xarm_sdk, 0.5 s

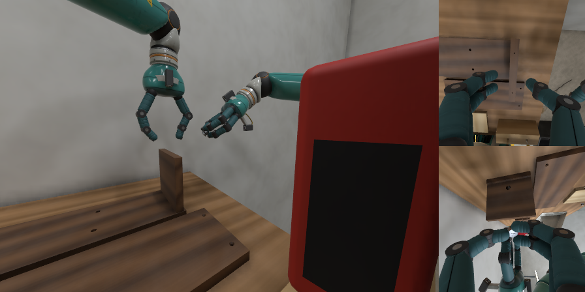R 511 -238 180, 12 79 -61, -99 16 1, 3, tips 0 -12 129, 12 7 131, -12 9 131. L 535 -146 183, 2 2 -100, 0 -100 -2, 44, tips 0 31 145, 12 -30 147, -12 -30 147. Base. Camera 173 -52 201, 82 -56 -14, -57 -83 0
right.set_servo_cartesian([511.2, -237.9, 180.5, 179.4, 52.7, -99.5])
right.set_gripper_position(22)
right.move_thumb(0.0, -12.1, 129.2)
right.move_index(11.5, 7.4, 130.7)
right.move_middle(-11.5, 9.1, 130.7)
left.set_servo_cartesian([534.6, -146.0, 182.6, -179.1, -1.1, -0.3])
left.set_gripper_position(297)
left.move_thumb(0.0, 31.2, 145.3)
left.move_index(11.5, -29.8, 146.8)
left.move_middle(-11.5, -30.2, 146.5)
base.move(0.0, 0.0, 0.0)

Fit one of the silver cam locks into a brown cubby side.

right.set_servo_cartesian([535.3, -251.4, 184.8, 180.2, 67.6, -89.6])
right.set_gripper_position(0)
right.move_thumb(0.0, -10.1, 129.0)
right.move_index(11.5, 5.5, 129.7)
right.move_middle(-11.5, 6.5, 129.5)
left.set_servo_cartesian([535.0, -146.0, 175.4, -179.1, -1.0, -0.3])
left.set_gripper_position(296)
left.move_thumb(0.0, 31.2, 145.6)
left.move_index(11.5, -29.9, 146.8)
left.move_middle(-11.5, -30.3, 146.9)
base.move(0.0, 0.2, 0.0)
